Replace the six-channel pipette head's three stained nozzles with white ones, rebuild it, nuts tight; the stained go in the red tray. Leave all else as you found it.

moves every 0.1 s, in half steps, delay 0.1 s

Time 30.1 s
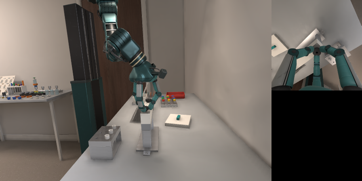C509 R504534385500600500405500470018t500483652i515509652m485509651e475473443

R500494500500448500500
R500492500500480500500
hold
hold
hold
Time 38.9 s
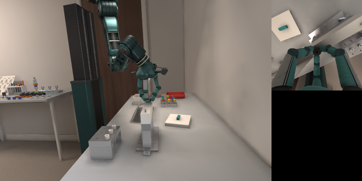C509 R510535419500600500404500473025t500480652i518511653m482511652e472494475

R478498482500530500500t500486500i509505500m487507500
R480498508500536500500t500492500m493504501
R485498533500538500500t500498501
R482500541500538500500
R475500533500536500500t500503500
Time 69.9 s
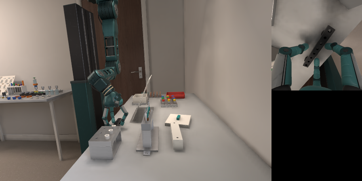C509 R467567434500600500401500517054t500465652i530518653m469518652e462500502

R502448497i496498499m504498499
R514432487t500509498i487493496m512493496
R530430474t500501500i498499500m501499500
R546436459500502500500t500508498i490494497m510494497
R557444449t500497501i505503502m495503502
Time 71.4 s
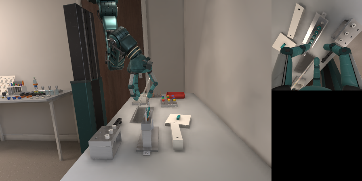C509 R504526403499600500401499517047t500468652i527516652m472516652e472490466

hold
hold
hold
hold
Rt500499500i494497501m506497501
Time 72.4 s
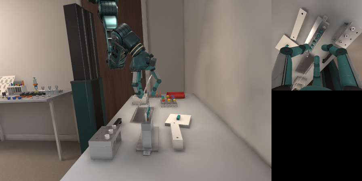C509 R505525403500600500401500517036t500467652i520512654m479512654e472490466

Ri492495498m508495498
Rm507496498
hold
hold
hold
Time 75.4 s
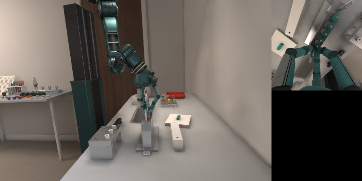C509 R507543414500600500401500517007t500478652i506503653m494503653e470496480

R500496500
R500490500
R500472500
R500454500
R500444500
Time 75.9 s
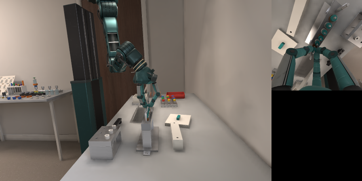C509 R507537414500600500401500516006t500479652i506503653m494503653e470495479

R497444498
R478450480
R458458459
R439478441
R427496430
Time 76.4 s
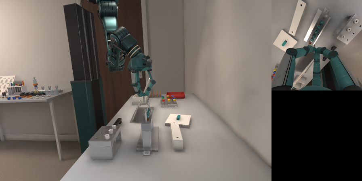C509 R499525407500600500401500517006t500479652i506503653m494503653e469492470

R420506426
R420506426500502500500
R422506427
R423506428
R423512428
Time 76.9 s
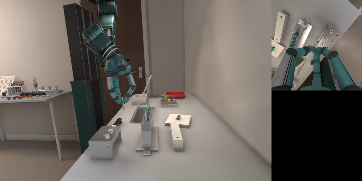C509 R478527387501600500402500517006t500479652i506503653m494503653e461484454

R428524431
R450546453
R473560476
R492542494
R500514500
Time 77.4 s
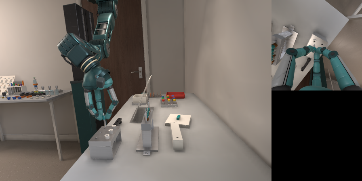C509 R466538376500600500402500517006t500479652i506503653m494503653e456475444

hold
hold
R503520499
R507538500
R506534502
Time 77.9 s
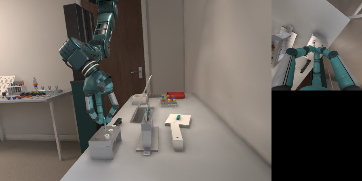C509 R467542376500600500402500517006t500479652i506503653m494503653e456475444

R502522501
hold
hold
R500500500
hold
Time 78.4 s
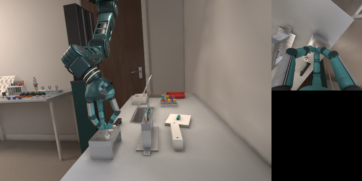C509 R467545376500600500402500517006t500479652i506503653m494503653e456474443

hold
R500522500
R500542500
R502532501
R500510500
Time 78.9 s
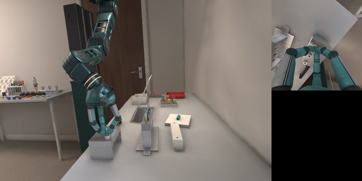C509 R467550376500600500402500517006t500479652i506503653m494503653e456472441

hold
hold
Rt500494500i500500499m500500499
Rt500496498i504502500m496502500
Rt500496498
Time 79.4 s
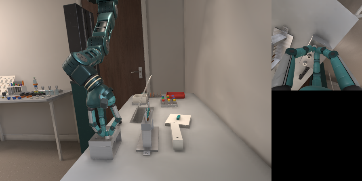C509 R467551376500600500402500517011t500475652i507504653m493504653e456472441

Rt500494499i504502500m496502500
Rt500491501m498501499
Rt500493502i501501499
hold
hold
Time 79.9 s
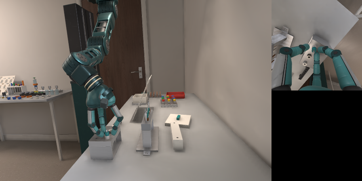C509 R467551376500600500402500517021t500466652i510506652m490506652e456472441

hold
R497498501
R494492501
R494470501
R499450504
R517442517
R538448536
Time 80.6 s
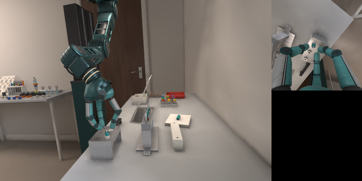C509 R467541377500600499402500517021t500466652i510506652m490506652e457477446

R556464553
R568478564
R573486570
R573488570
R572490569
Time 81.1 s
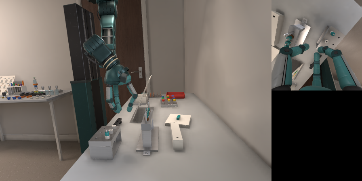C509 R485535394500600499402500517021t500466652i510506652m490506652e464489462

R571488566
R573488567
R571492566
R558512557500498500500
R544534542
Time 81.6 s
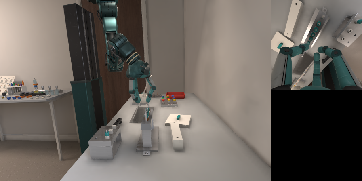C509 R503534411500600499401500517021t500466652i510506652m490506652e470495476

R525552524
R509558508
R504544498501500498500
R507524497
hold
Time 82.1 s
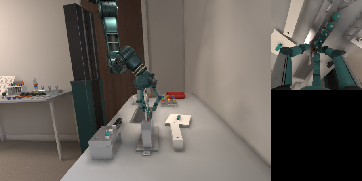C509 R507545414500600500401500517021t500466652i510506652m490506652e470496480

hold
R500500500
hold
Rt500502500i499499500m501499500
Rt500508500
R500500500500498500500t500512500
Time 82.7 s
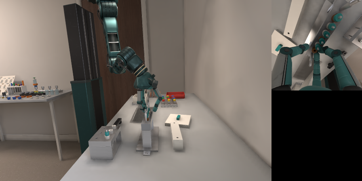C509 R507545414500600500401500517020t500468652i510506652m490506652e470496480

Rt500512500
Rt500512500
Rt500502500i499499500m501499500
Rt500503498i494497497m506497497
Rt500505496i489494494m510494494
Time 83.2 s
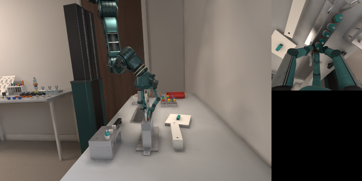C509 R507545414500600500401500516012t500478654i510505653m490506653e470496480

R498502499500502500500t500508495i489494493m511494493
R500500500i491495495m509495495
Rt500510496
hold
hold
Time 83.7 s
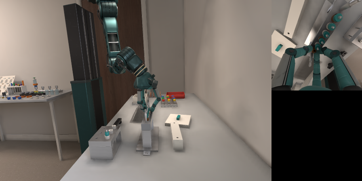C509 R507545414500600500401500517008t500478652i507504651m493504651e470496480

R500496500
R500486500
R500454500
R500420500
R500404500
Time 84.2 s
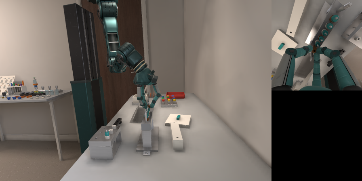C509 R507536414500600500401501517008t500478652i507504651m493504651e470495478

R504408501
R529430510494494501500
R557460523489488502500
R585494532484482501500
R599516536481480499500
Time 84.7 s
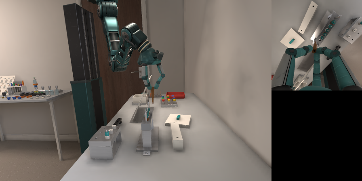C509 R518521418500600492400501509008t500478652i507504651m493504651e475494477

R603526542480478498500
R601526543480478498500
R597524550477478499500
R590524560477476499500i493494496m507494496
R579522572479474495500i493494496m507494496
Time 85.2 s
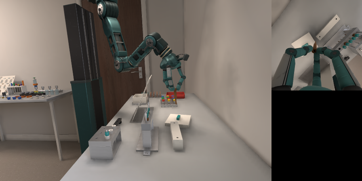C509 R544528430504596472401500488008t500478652i507504651m493504651e480496487

R569520584482472495500t500510496i493494496m507494496
R553516595487470494500i493494495m507494495
R542512602493468493500i493494495m507494495
R527508606494470491500i493494495m507494495
R516508608494472491500i493494495m507494495
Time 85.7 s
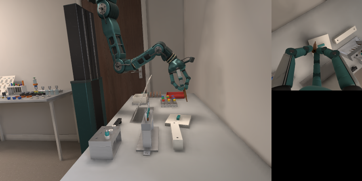C509 R559531456518592464408503461008t500478652i506504651m493504651e475499498

R509506611495472494500i493494495m507494495
R510504612495472494500i493494495m507494495
R510504612495472494500i493494496m507494496
R509506611495472494500i493494496m507494496
R509506611496472492500i493494496m507493496
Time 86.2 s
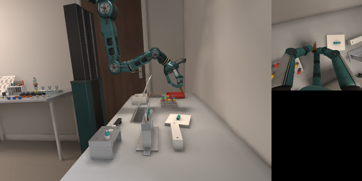C509 R562533489534587465423505437008t500478652i507504652m493504652e465500504

R507506609497472493500i493493495m507493495
R509506611496472495500i493493495m507493495
R509506611495472494500i493493495m507493495
R510506609495472494500i493493495m506493495
R510506609495472494500i493493495m506493495
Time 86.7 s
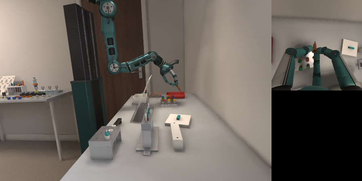C509 R564534516546584471440505420008t500478652i507504652m493504652e464500504

R509504611495472494500i493493495m506493495
R509504611495472494500i494493495m506493496
R509506611496472495500i494493495m506493496
R510506612497472493500i494493495m506493496
R510508609495472494500i494493496m506493496
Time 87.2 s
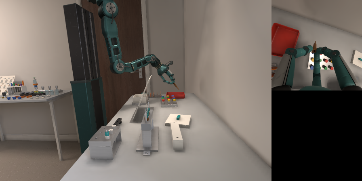C509 R567536549558579480465503407008t500478652i506504651m493504652e470499509

R509516603495472494500i494493496m506493496
R507540578496478495500i494493496m506493496
R503562548499488497500i494493495m506493495
R501546520i494493495m506493495
R499518504502498501500i494493496m506493496
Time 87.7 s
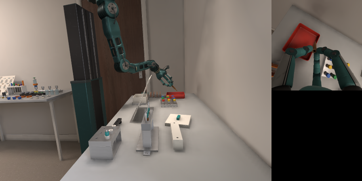C509 R568546564563576486477501403008t500478652i507504651m493504651e476498515

Ri494493496m506493496
Ri494493496m506493496
R503500499i494493496m506493496
R519504508504508498500i494493496m506493496
R535510517507516497500i494493496m506493496
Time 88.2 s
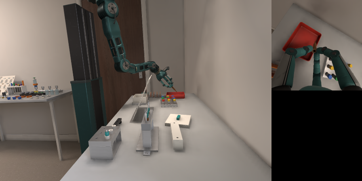C509 R571546565563576485474503404008t500478652i507504652m493504652e477498516

R529530515i494493496m506492496
R514548507i494493496m506492496
R503548502i494493495m506492495
R500532500i494493495m506492495
R498516499i494493495m506492495
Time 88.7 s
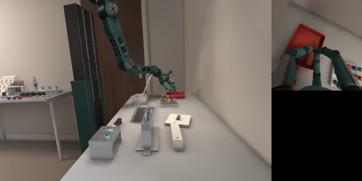C509 R574556567562577484471504404008t500478652i507504652m493504652e482496520

Ri495493496m505493496
Ri495493496m505492496
Ri495493496m505492496
Rt500496499i503501500m497501500
Rt500497499
Rt500497499
